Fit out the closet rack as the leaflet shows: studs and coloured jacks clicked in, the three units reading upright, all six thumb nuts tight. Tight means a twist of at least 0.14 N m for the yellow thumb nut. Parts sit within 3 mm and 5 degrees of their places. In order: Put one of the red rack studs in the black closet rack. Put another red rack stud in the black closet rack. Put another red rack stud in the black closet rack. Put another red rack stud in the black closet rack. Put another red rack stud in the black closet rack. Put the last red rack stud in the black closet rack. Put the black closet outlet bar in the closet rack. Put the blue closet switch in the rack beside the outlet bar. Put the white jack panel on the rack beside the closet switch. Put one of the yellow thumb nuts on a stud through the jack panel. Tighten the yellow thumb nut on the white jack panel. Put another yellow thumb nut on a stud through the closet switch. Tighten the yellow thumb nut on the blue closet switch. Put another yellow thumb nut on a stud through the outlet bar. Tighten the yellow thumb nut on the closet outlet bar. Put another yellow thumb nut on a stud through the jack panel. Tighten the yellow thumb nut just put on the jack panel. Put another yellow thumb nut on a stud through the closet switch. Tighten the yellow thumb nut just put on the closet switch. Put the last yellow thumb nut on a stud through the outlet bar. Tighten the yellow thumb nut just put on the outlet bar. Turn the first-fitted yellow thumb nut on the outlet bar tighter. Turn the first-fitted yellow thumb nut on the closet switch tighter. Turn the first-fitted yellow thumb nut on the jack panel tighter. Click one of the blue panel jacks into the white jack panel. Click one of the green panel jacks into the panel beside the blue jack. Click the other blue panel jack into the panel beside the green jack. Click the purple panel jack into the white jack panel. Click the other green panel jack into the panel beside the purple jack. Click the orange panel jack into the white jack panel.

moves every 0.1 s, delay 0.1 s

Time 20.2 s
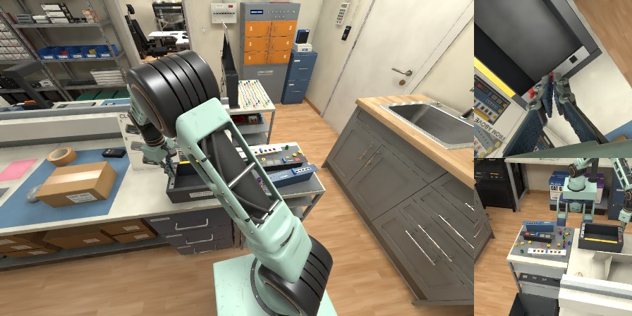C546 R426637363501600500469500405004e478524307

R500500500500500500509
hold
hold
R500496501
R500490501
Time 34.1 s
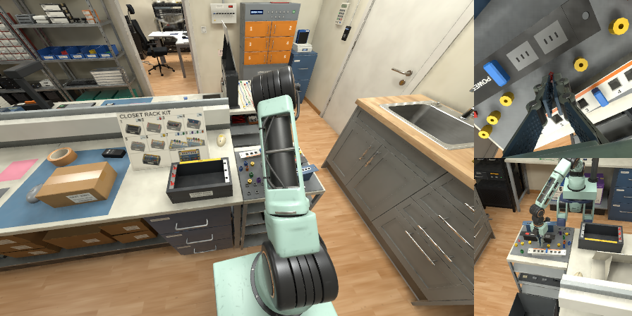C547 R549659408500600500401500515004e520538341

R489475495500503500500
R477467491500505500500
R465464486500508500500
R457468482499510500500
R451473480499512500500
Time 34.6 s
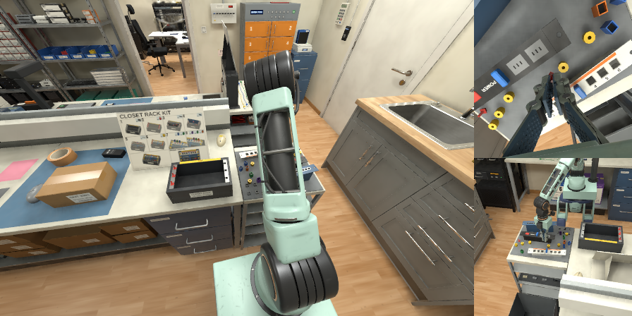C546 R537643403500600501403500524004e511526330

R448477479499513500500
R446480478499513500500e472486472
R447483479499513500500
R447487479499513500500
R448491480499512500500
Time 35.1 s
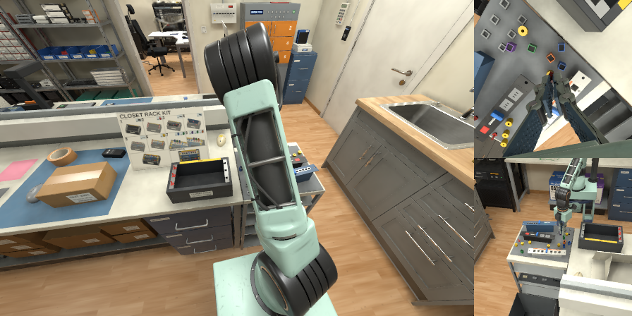C546 R509632392501600501412501547004e498517314

R453496481499510500500
R460499484500507501500
R469504488500505501500
R479509491500503501500
R488511495
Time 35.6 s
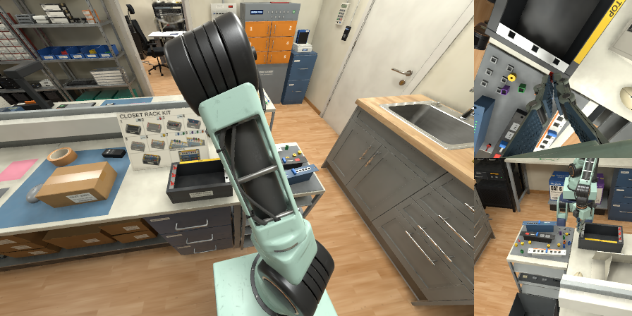C546 R487631383501600500420501559004e490517307

R496508499
R500504500500500500500
hold
R500500500
hold
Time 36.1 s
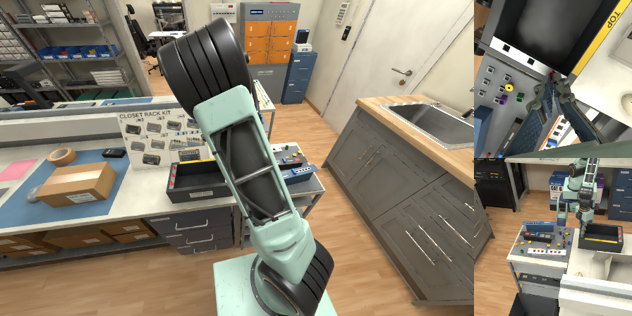C546 R485634382501600500420501560004e490517308

R500500501
R500502501
R499503502499501501500
R499505502
R500506501
R500507499
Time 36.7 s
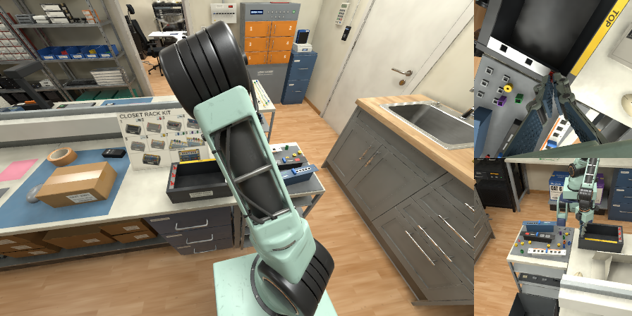C547 R485636383500600499421501561004e489518310

R500508500
R500508500
R500508501
R500510501
hold
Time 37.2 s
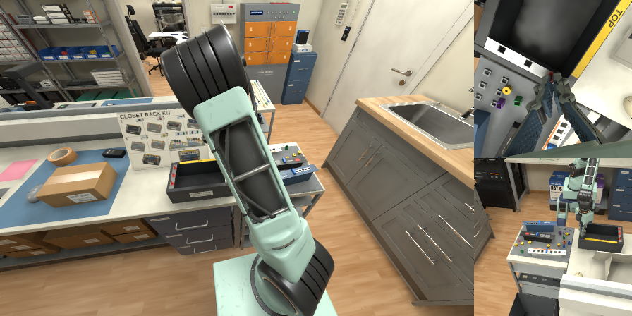C546 R485637383500600499420500561004e489519311

R500508501
R500505500
R500502500
R500500501
R500499501
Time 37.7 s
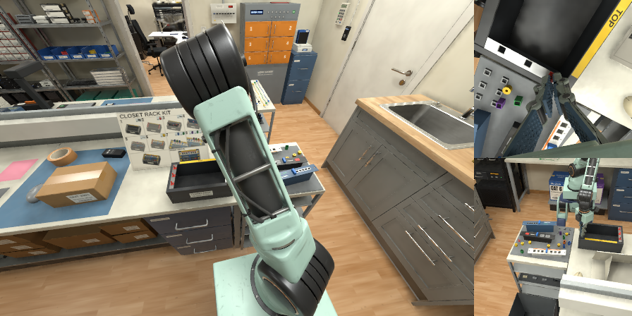C546 R485637383500600499421501561004e489519310

hold
hold
R500499501501500500510
R500499500501500500509
hold
hold
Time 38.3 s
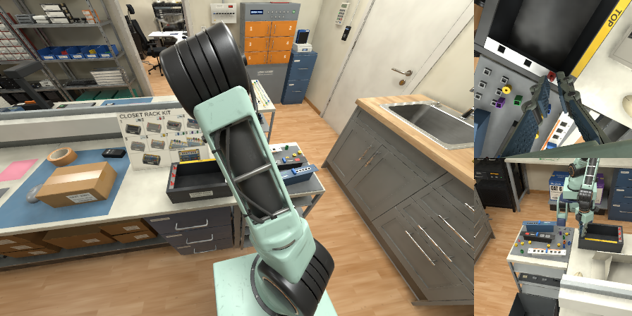C546 R485637383500600500420500561015e489518310

R500497501
R500490501
R505485501499501500509
R514483501499503500500
R530486502499510499500e507496498
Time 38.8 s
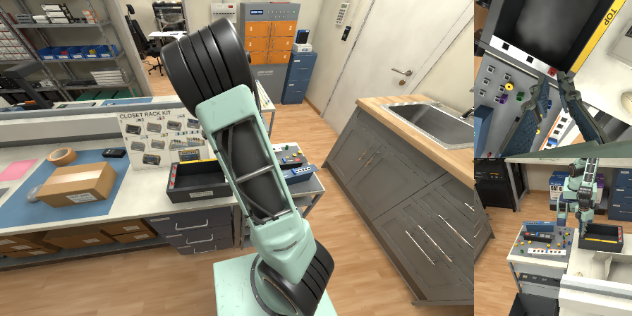C546 R488631383500600499422501562024e492516308

R546492503499520499500e508498503
R556499503498529499500e509501509
R561503504498535499500e509504515
R560506504498537498500e507508518
R557506503499537498500e506511520
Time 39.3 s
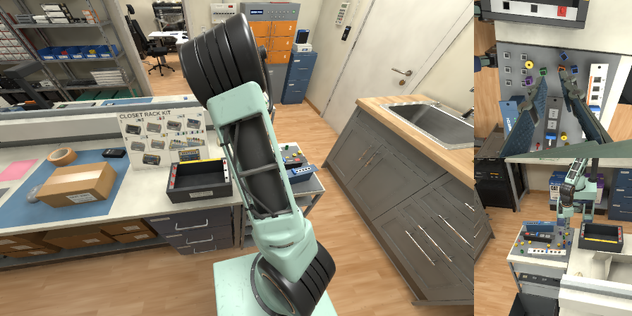C546 R517630385501600496465504594024e496518314

R554507503499537498500
R553508503499538497500
R551509504498537496500
R552509503498538496500
R552510503499538496500
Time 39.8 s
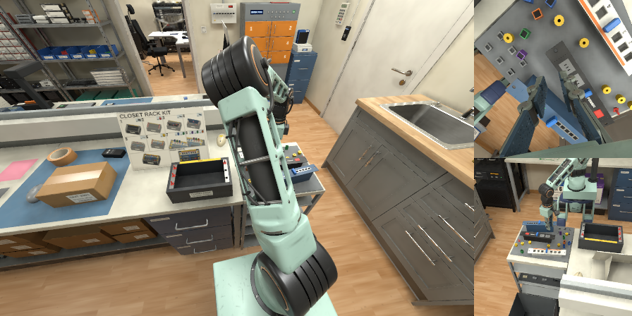C547 R546635387502600492536507593024e500526327

R552511502500537496500
R554513502500536496500
R556514503500536495500
R553515503500533495500
R547516502500527496500e523528523
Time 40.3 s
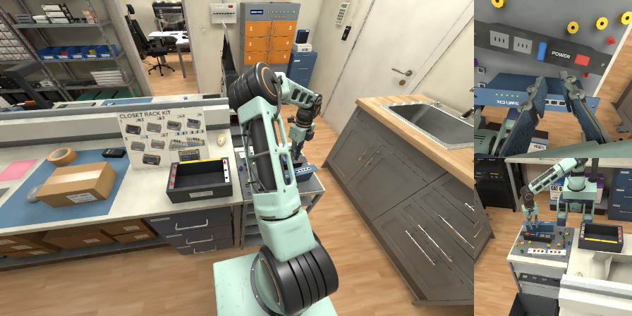C547 R575642388503599489587503550024e511540342

R540516501500521497500e521525519
R529515500500515498500
R519513499500509498500
R509511499
R502507500
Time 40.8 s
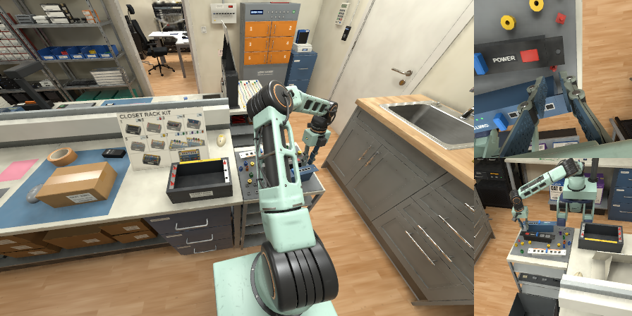C546 R589650388503599487596501526024e520550349

R500503500
hold
hold
hold
R500507501501501500491
R501514501
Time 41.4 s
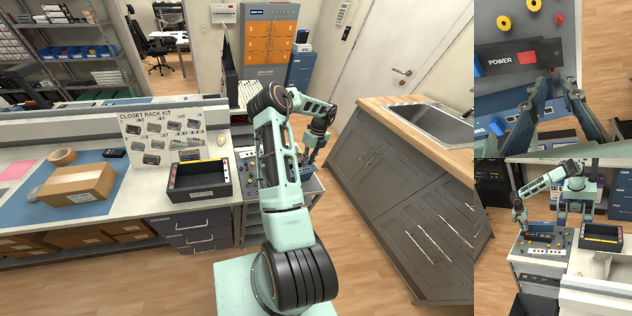C546 R589651388503599488596500526024e520551349

R501517500
R501515499
R500511499
R500506499501500500485
R500503499
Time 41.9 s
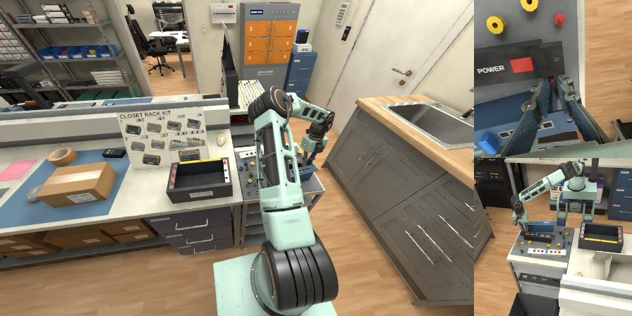C546 R589658388503599488597500526013e521553350

hold
hold
hold
hold
R500499500
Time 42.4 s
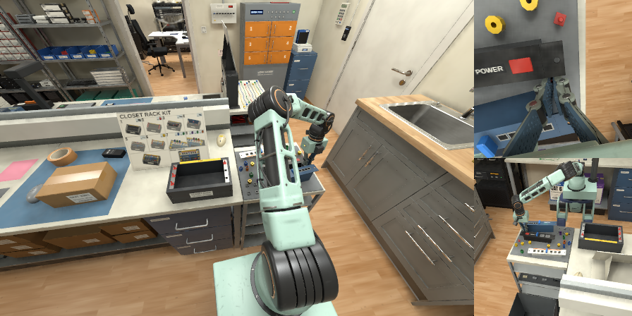C546 R589658388503599489597500526004e521553350

R500493501
R500484502
R499473503
R497466503499499500500
R487468501499496500500
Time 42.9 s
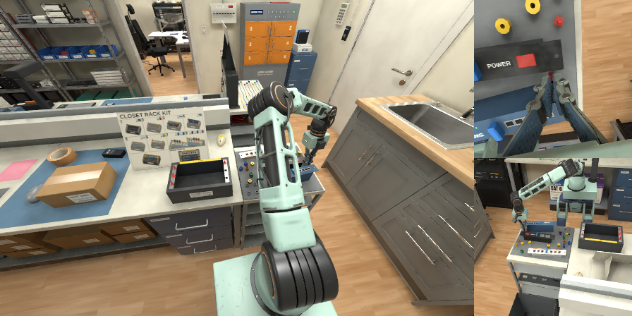C546 R589648389503599489596500526004e520548348

R473474498500492500500e476482487
R457478494500484500500
R446481491499476500500
R440484489499470500500
R438487489499467500500
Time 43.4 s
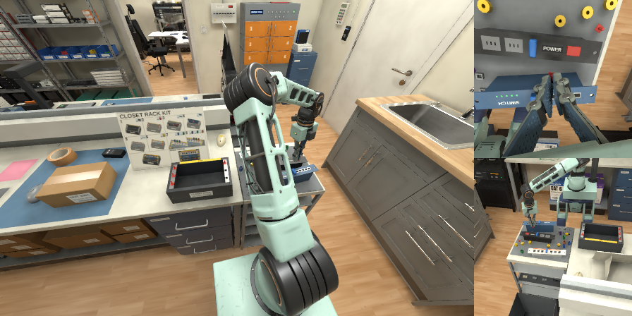C546 R565636386507599491581499558004e502534334

R438488489499464500500
R439490488499463500500
R439492488499463500500e480478459
R438492489499462500500e485480460
R438493489499462500500e491481462
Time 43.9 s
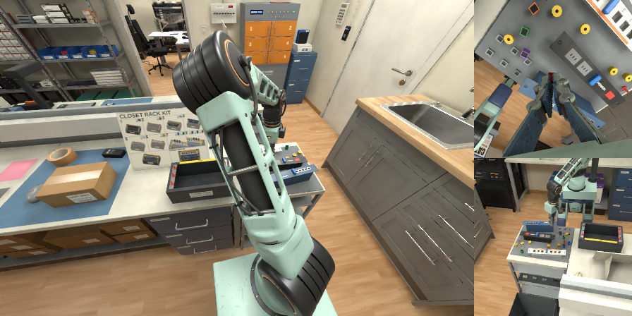C546 R531630379513599498524499597004e489519311

R438495488499464501500e496484466
R438497488499466501500e497487470
R439498489499468501500
R445500489499473500500
R453503491500479500500
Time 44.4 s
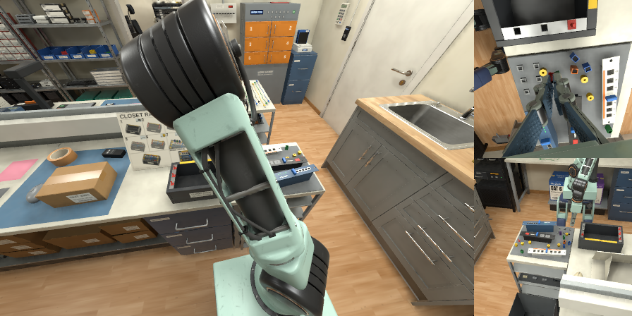C546 R499629373512599504463500593004e486513296

R463506493500485501500
R473509495500490501500
R485510498500495501500
R495509500
hold
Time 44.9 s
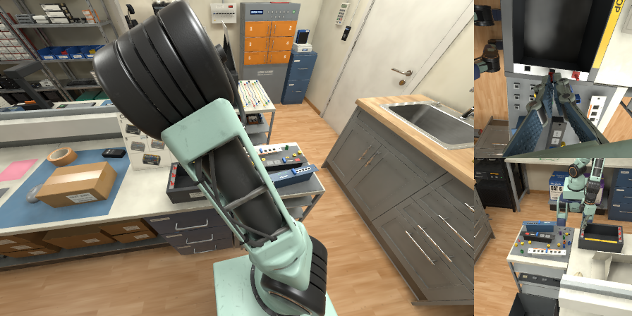C546 R487633371511599506448500585004e484514294

hold
R500500500
hold
hold
R500502500
R500504500
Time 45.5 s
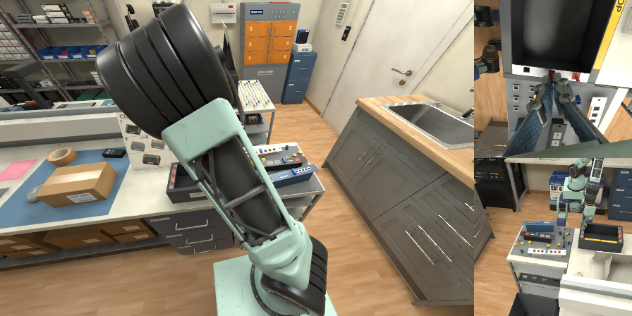C546 R487634371510599506448500585004e483514294

R500505500
R500505500
R500506500
R501507500
R501507500
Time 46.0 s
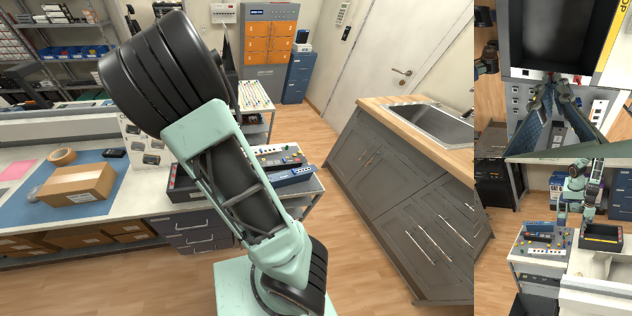C546 R486636371510599506448500585004e483515296

R500510500
R500512500
hold
R500509500
R500505500
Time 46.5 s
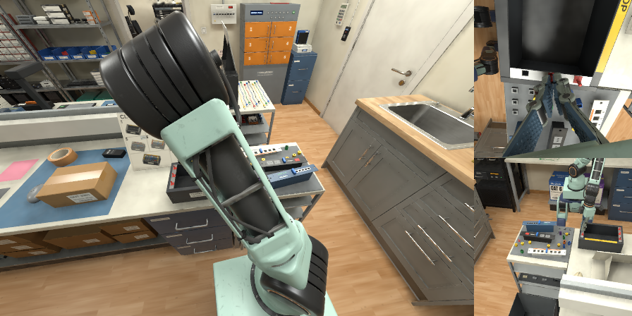C546 R486637371510599507448500585004e482516297

R500502500
R500499500
hold
hold
R500499500500500500510
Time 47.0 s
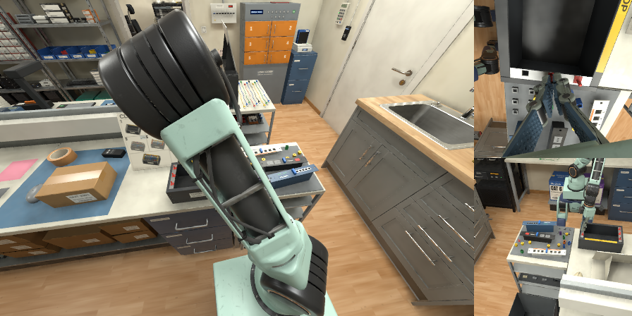C546 R487637371510599506448500585004e483515296

R500499500500500500509
hold
hold
R500497500
R499490500
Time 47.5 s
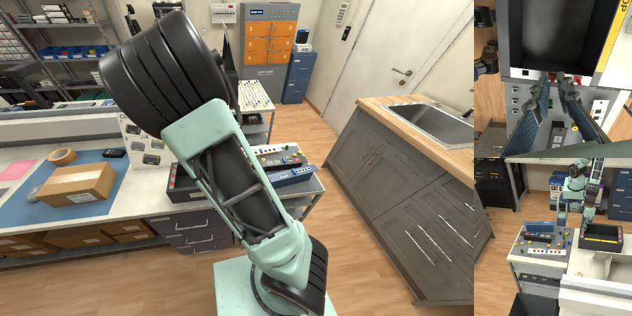C547 R487636371510599506448500585015e483515295

R503484502500500500509
R512482504
R527485510499498500500
R543490516498496500500
R555496521498494501500e517500521
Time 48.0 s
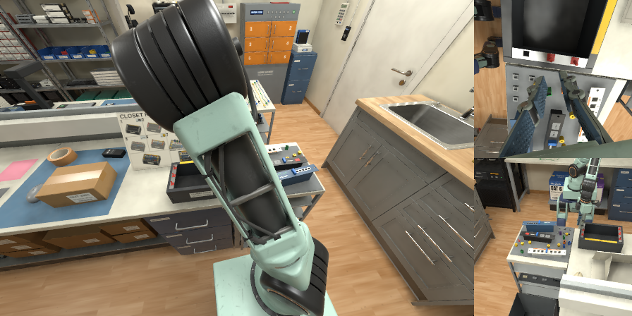C546 R497628375510599505445501584024e489512297

R560499522499492501500
R560501522499492501500
R560503522499491500500
R560505523499491501500
R560506523498491501500
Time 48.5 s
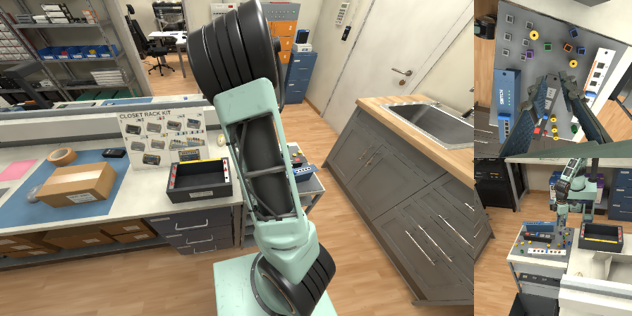C546 R530629387507600504433502574024e501515313

R560508522498490501500
R559509522499490501500
R559510522500490501500e530521532
R559512522500490501500
R557514521499491501500
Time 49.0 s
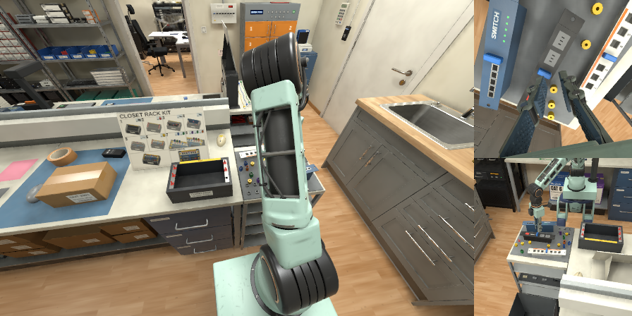C547 R562634399503600501420502560024e518526331

R556515521499492501500
R553518520500493501500
R546520517500494501500
R536520514501496501500
R525520510501497500500
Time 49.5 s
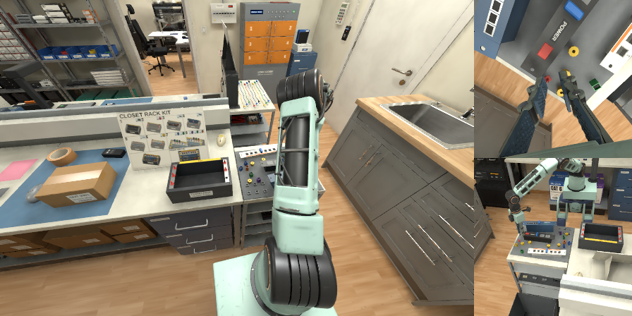C547 R588644409500600499413500550024e539543344

R514517506
R505513503501499500500
R501508501
hold
hold
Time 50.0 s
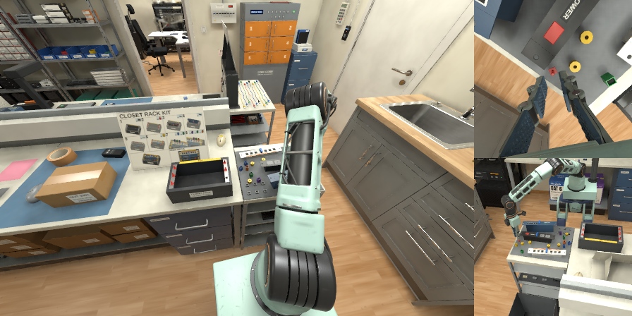C546 R592650410500600500412500548024e543548346

hold
R500507501500500499491
R499515502
R499518501
R500515500
R500511500
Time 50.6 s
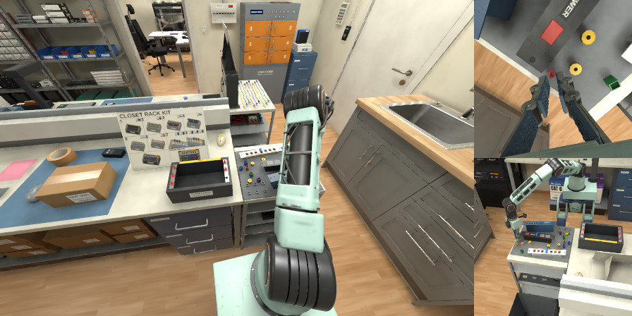C547 R592656411501600500412501548015e543551348

R500507500500500500485
R500503500
R500501500
hold
hold
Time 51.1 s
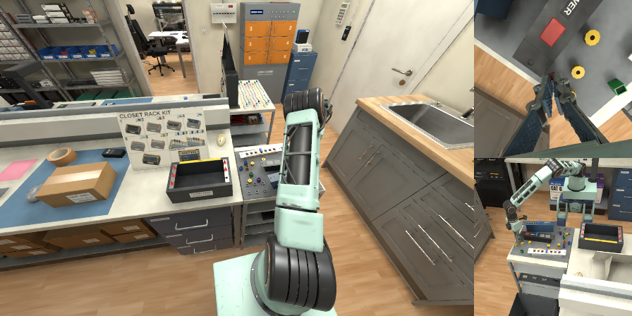C546 R592659411501600500412501548005e543552348

hold
R500499500
R500493500
R500484500
R500474500
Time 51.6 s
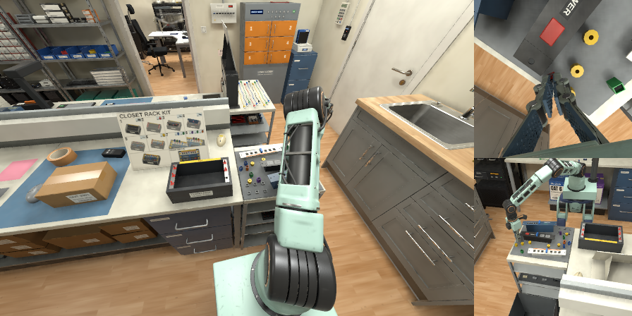C546 R592655411501600500412501548004e542550347

R498466499e493485494
R490468495
R478475490500499500500
R463480482500497500500
R452482477499495500500
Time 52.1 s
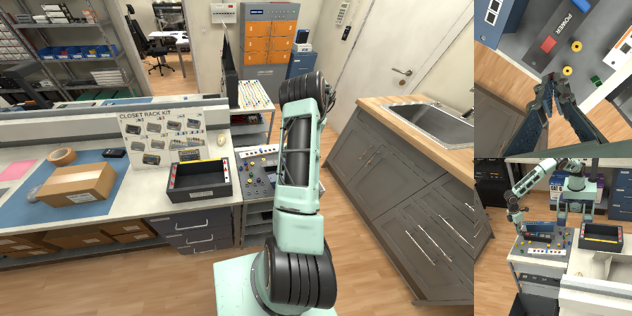C547 R583641406501600501411500546004e534537341

R445485474499493500500
R444487473499493500500
R444489473499493500500
R444490474499492501500
R443491473498492501500e475479469
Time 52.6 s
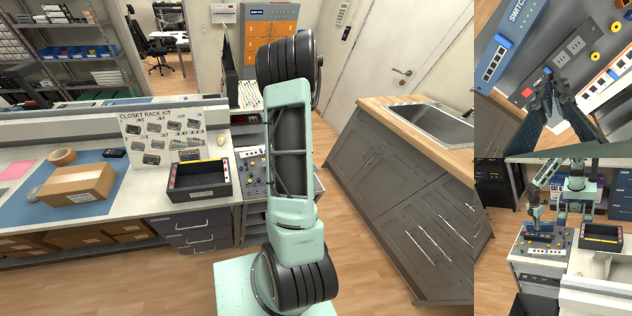C546 R553633392501600501406501534004e518519324

R443492473498492500500
R443494473499492500500
R443494473499492500500
R443495473499492501500
R442496473499492501500
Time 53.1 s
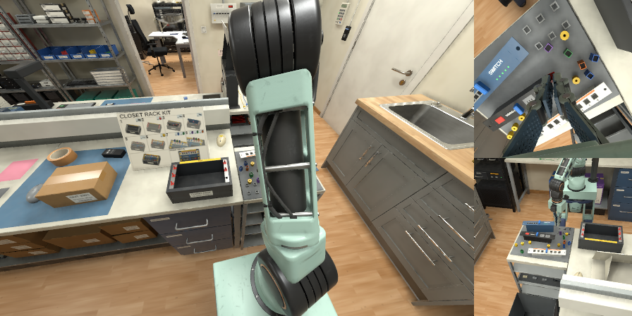C546 R522630377501600501402501519004e508509306

R444498474499493501500
R445499474499493500500
R450501476499494500500
R458503480500496501500
R467507485500497501500
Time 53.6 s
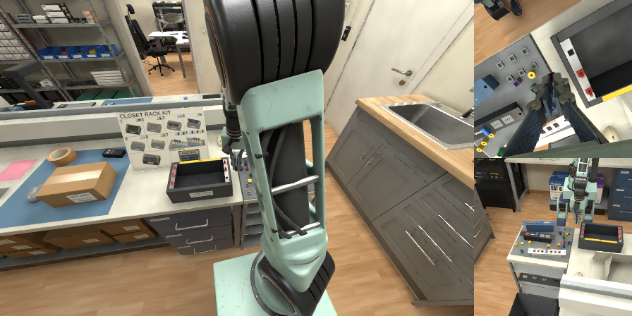C546 R494630364501600500400501508004e504506295

R476509488
R487509494
R496508498
R500505500
R500502500
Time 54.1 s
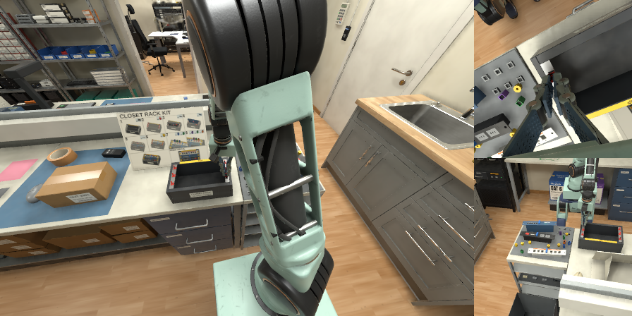C547 R487634361501600500400501506004e501507295

hold
hold
R501502500500499501500
R501503500500498501500
R501504500
R500505500
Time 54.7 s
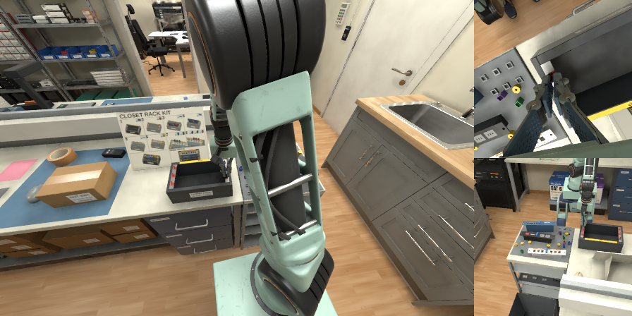C546 R488635361500600500400500505004e501507296

R500507500e493503503
R500508500
R500508500
R500509500
R500511500
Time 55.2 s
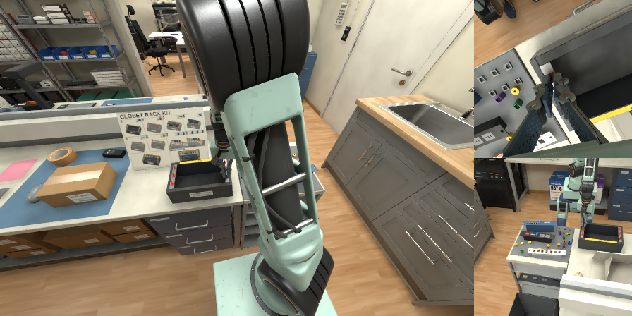C546 R487637361500600500400500505004e499508298

R500512500
R500509500
R500505500
R500502500
R500500500
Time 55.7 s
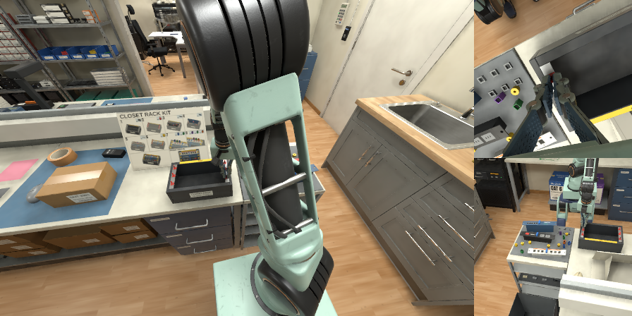C546 R487637361500600500400500505004e500508297

R500499500
hold
hold
R500499500500500500510
R500499500500500500509
hold
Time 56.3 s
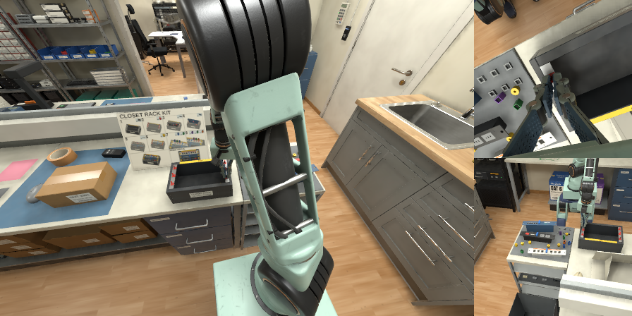C546 R488637361500600500400500505009e500508297

hold
R500497500
R500491500
R504485502499500500519
R511481505
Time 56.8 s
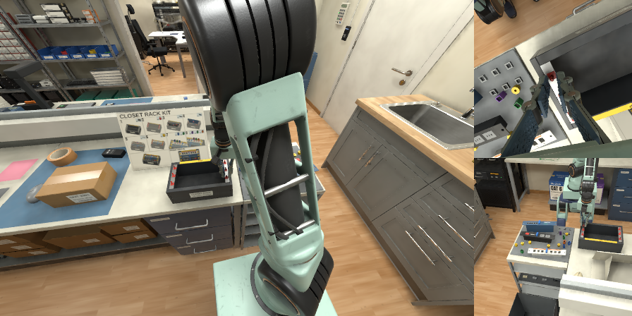C546 R488634361500600500400500505015e501507295

R524482511500499500500
R538488518500497500500
R548494523500497500500
R554499526500497500500
R555501526500496500500
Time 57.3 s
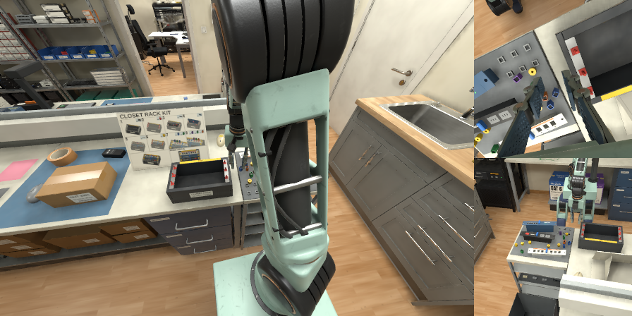C547 R506628369500600500400500501034e508507299

R556504526500495499500
R555506526500495499500
R555507526500495499500
R555509526501496500500e513516531
R553511525501496500500
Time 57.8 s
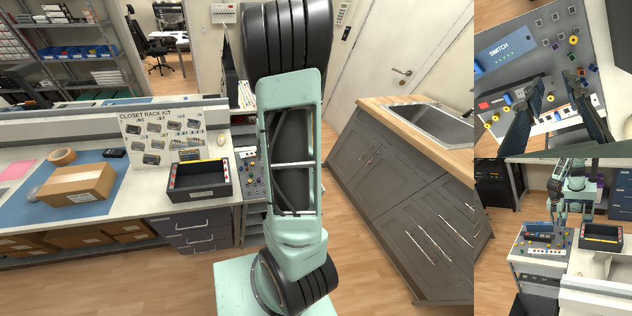C546 R536630384499600499400499492034e515514316

R547512522501497499500
R541513519501498499500
R532513515501498499500
R524514511
R514513508501499500500
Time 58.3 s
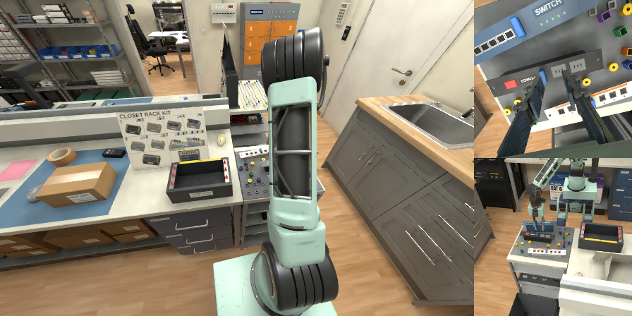C547 R558637394499600499401499487034e524523329

R507510504
R502506501
hold
hold
R500500500
